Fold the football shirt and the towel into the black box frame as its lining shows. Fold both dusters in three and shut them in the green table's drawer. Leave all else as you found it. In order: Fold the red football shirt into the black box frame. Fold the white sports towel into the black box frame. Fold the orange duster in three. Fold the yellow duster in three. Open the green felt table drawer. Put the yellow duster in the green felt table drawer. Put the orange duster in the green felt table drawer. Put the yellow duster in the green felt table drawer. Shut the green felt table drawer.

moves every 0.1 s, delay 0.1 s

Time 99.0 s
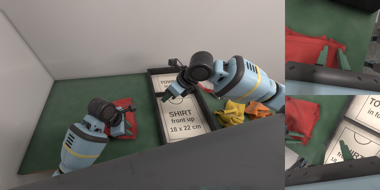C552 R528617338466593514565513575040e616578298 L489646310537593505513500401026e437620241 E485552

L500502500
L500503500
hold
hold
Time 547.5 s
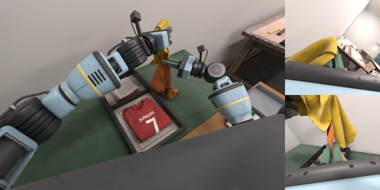C552 R523592372409504541541502591020e597611279 L528559375560504580575464445004e434573285 E485552

hold
R500500500500500500520
hold
hold
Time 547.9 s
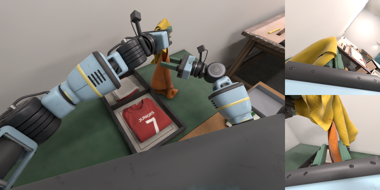C552 R523592372409504541541502591040e597611279 L528559375560504580575464445004e434573285 E485552

L500500500500500501500
R502500499 L500499500
R514500494 L500492500
R527502489 L500486500
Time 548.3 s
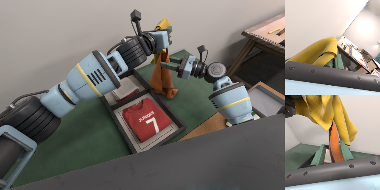C552 R526592371409504541541502591040e599611277 L528558375560504580575465445004e434572286 E485552

R534503486 L501482500e498485505
R534502486 L501481499e497484505
R533502486 L499472498501499499500e497484504
R531503487 L497463496502498498500
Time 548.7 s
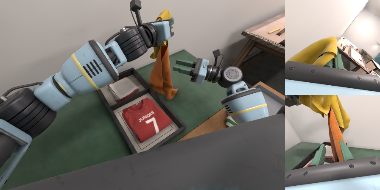C552 R539593366409504541541502591040e605610271 L528551375560504580575465445004e433567287 E485552

R524505492500500499500 L496457494502498498500
R517509498 L496457494503498499500
R513510501499500498500e507496498 L496457495503497499500
R512510501 L497458495503497498500
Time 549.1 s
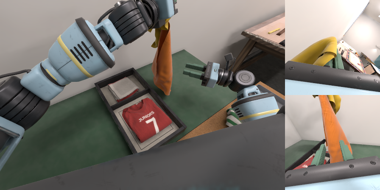C552 R549597364409506541541502591040e610609266 L526530372557499582577465446004e433558289 E485552

R513509500500499498500 L497457494503498498500e500477503
R514510500499500498500 L497457494503498499500e500474503
R514509500499500498500 L496456494503498499500e501475502
R513510500 L497458494503498498500e503477502
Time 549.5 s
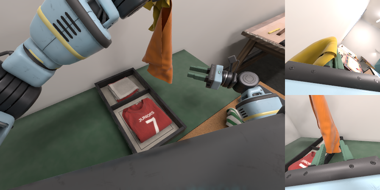C552 R555601364409509540541502591040e612608265 L525511370554495584578465447004e433547291 E485552

R513510501500500499500 L497458494503497498500e504476501
R512509500499500498500 L497460495502498498500
R508504500 L498475497501499499500
R502502500
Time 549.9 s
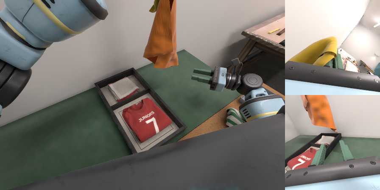C552 R560604364409511540541502591040e613607265 L523496368552491585578465449004e434538291 E485552

hold
L500500500
hold
hold
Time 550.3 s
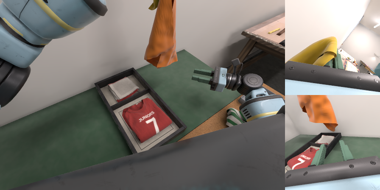C552 R560605364409511540541502591040e613608265 L523496368552491585578465449004e434538291 E485552

hold
hold
E500499
E499487
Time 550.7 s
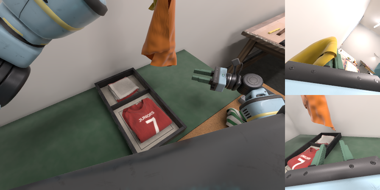C552 R560605364409511540541502591040e613608265 L523496367552491585578465449004e434538291 E485552

E496461
E493430
E491406
E490402
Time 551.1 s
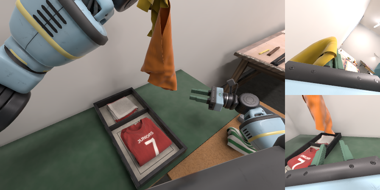C539 R557610362408511538538502592040e612612265 L520501365550491586579465451004e433543286 E484538

E492419
hold
hold
hold
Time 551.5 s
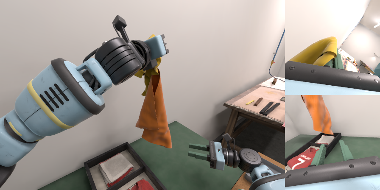C523 R553616362407511535536502593040e611619266 L516507364547491588581465453004e431550283 E482523

hold
hold
hold
hold
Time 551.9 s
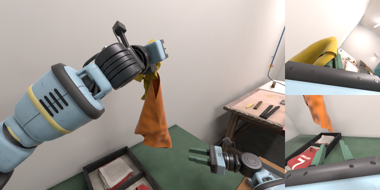C522 R553616362407511535536502593040e611619266 L516507364547491588581465453004e431550283 E482522

hold
hold
hold
hold
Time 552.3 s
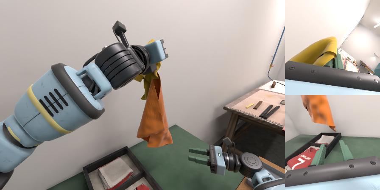C522 R553616362407511535536502593040e611619266 L516507364547491588581465453004e431550283 E482522

hold
hold
hold
hold
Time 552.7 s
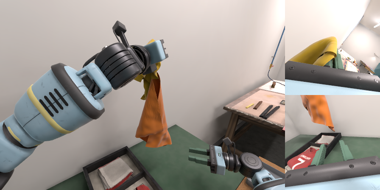C522 R553616362407511535536502593040e611619266 L516507364547491588581465453004e431550283 E482522

hold
hold
hold
hold
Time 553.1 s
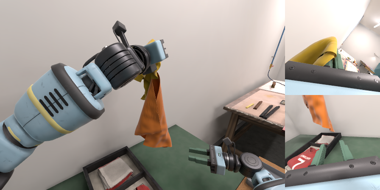C522 R553616362407511535536502593040e611619266 L516507364547491588581465453004e431550283 E482522

hold
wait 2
B499500501
B493499504
B483498508
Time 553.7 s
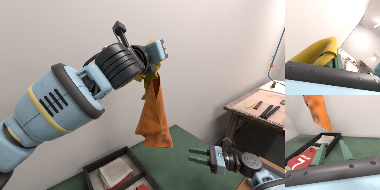C522 R553616362407511535536502593040e612619265 L516507364547491588581465453004e432550282 E482522

B472497513
B461496519
B453494523
B446493527
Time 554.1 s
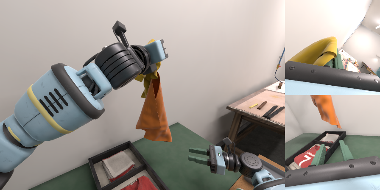C522 R553616362407511535536502593040e612619266 L516507364547491588581465453004e432550282 E482522

B440492530
B436492532
B435491532
B434491532
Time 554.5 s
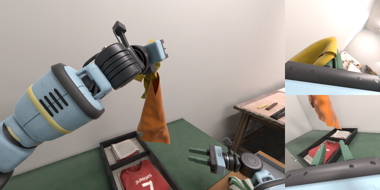C522 R553616362407511535536502593040e612619267 L516507364547491588581465453004e431550283 E482522

B435491532
B440492530
B445493528
B451494525
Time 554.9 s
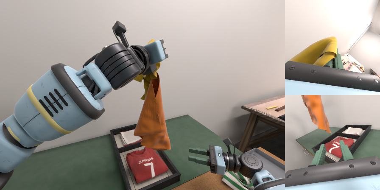C522 R553616363407511535536502593040e611619267 L516507364547491588581465453004e431550283 E482522

B459495521
B469496515
B478498510
B489499505
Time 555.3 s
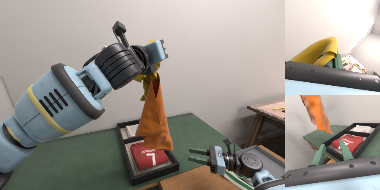C522 R553616363407511535536502593040e611619267 L516507364547491588581465453004e431550283 E482522

hold
hold
hold
hold
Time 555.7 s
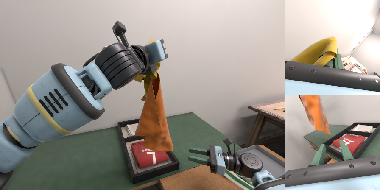C522 R553616362407511535536502593040e612619266 L516507364547491588581465453004e431550282 E482522

hold
hold
hold
hold
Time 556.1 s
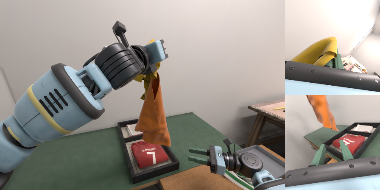C522 R553616362407511535536502593040e611619266 L516507364547491588581465453004e431550283 E482522

hold
hold
E501501
E516514
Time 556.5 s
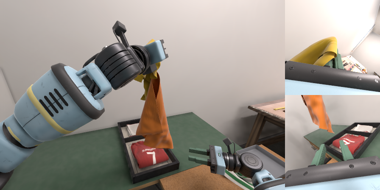C522 R553616362407511535536502593040e611619266 L516507364547491588581465453004e431550283 E482522

E543537
E571561
E583572
E573563
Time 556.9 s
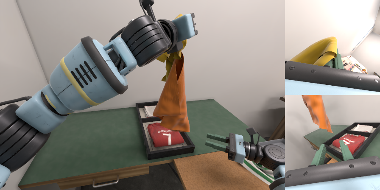C534 R584611347418511557557502582040e618614240 L549502358567491574567465435004e447545299 E496534

E546540
hold
hold
hold
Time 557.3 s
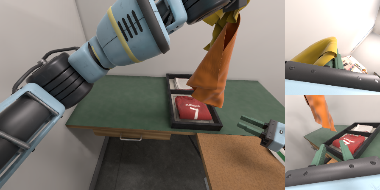C542 R602608334428511569569502572040e618611223 L569499350578491562556465425004e459542308 E505542

hold
hold
hold
hold
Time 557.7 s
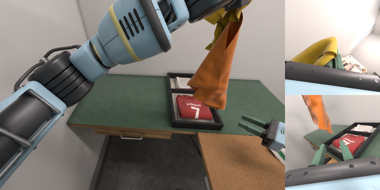C542 R602608334428511569569502572040e618611223 L569499350578491562556465425004e459542308 E505542

hold
hold
hold
hold
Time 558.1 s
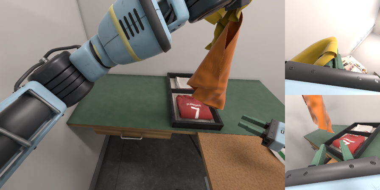C542 R602608334428511569569502572040e618611223 L569499350578491562556465425004e459542308 E505542

hold
hold
R488503495501500495500
R477506491502499491500
R472506489503499490500
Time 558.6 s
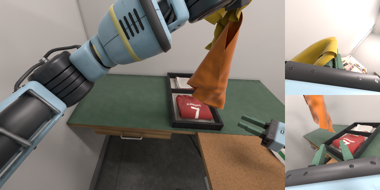C542 R598609333429514569569498572040e617612219 L569499350578491562556465425004e459542308 E505542

R472506489503499489500
R473507489503499489500
R473507489503499489500
R473507489502499490500
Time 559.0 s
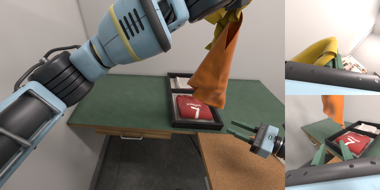C542 R587612328431522569567483572040e616613213 L569499350578491562556465425004e459542308 E505542

R473506489502499490500
R474506490503499489500
R474507490503499489500
R473507489502499490500
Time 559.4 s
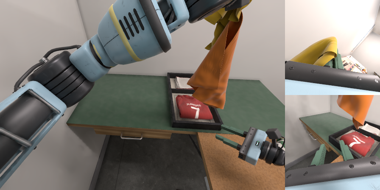C542 R575615323434530569562469572040e616612208 L569499350578491562556465425004e459542308 E505542

R473506489502499490500
R474506489503499489500
R473508491503499489500
R469513498502499490500
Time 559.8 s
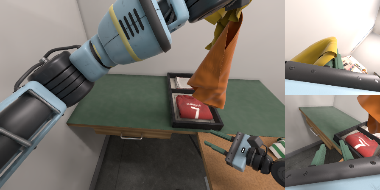C542 R563618318439538570555457571040e614614206 L569499350578491562556465425004e459542308 E505542

R466518505502499490497
R465521509503499490500e471519513
R465522509503499489500e467519512
R465522508502499489500e467517512
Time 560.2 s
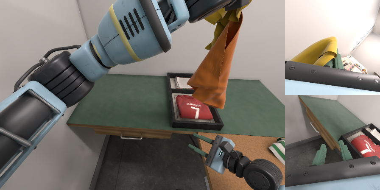C542 R548626320444543571547446570037e602621211 L569499350578491562556465425004e459542308 E505542

R465521508502499490500e467515512
R465522509502499490500e465514511
R465521509502499490500
R465521509502499490500
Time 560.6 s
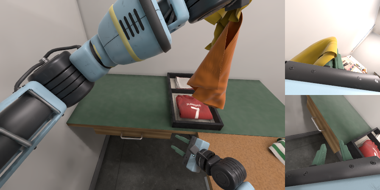C542 R533635324450549571537437569037e587627216 L569499350578491562556465425004e459542308 E505542

R465521509503499490500
R466521508503500490500
R465521508502500490500
R465521509502499490500e463503508
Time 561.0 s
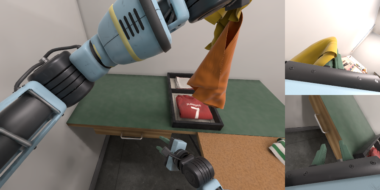C542 R517644328457553573526430566037e572630219 L569499350578491562556465425004e459542308 E505542

R465521509503499489500
R465521508502499489500
R465521508502499490500e477497517
R465521508502499490500e488496524
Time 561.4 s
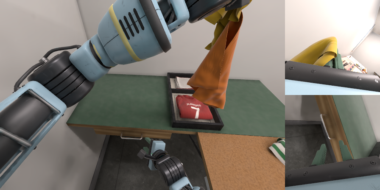C542 R504652331464556574514424564037e560630222 L569499350578491562556465425004e459542308 E505542

R468519508503499491500e488496524
R480512505502500495500e490497513
R493504501500500498500
hold
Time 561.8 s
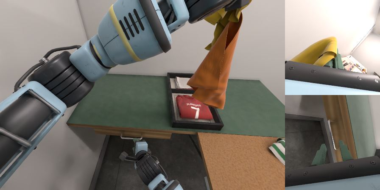C542 R491660334471558576504421561037e554629231 L569499350578491562556465425004e459542308 E505542

hold
R501500500
hold
R501500500
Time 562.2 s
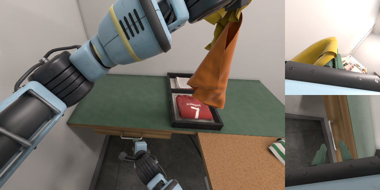C542 R490660334471558576504421561037e554629231 L569499350578491562556465425004e459542308 E505542

R501500501
R501500501
hold
hold
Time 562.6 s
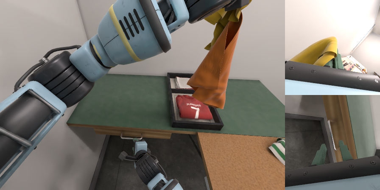C542 R491660335471558576504421562037e554629231 L569499350578491562556465425004e459542308 E505542

hold
R498507508
R495514515e497497518
R494516519e499495524
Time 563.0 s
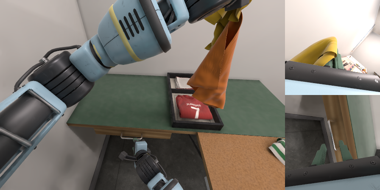C542 R490662337471558576504421561037e554628235 L569499350578491562556465425004e459542309 E505542

R494515518e496494521
R494513517e492494518
R494513515e491494516
R494512514e494493518
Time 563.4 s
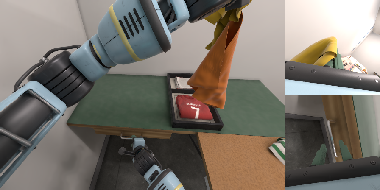C542 R488668344471558576504421561037e552626241 L569499350578491562556465425004e459542308 E505542

R494510514e496491520
R497507508e499494513
R500502503
hold
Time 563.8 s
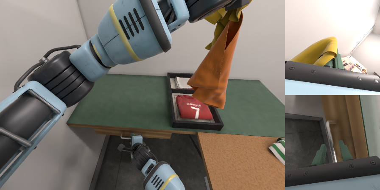C542 R486672349471558576504421562037e550623249 L569499350578491562556465425004e459542308 E505542

R500499500500500500463
hold
hold
hold
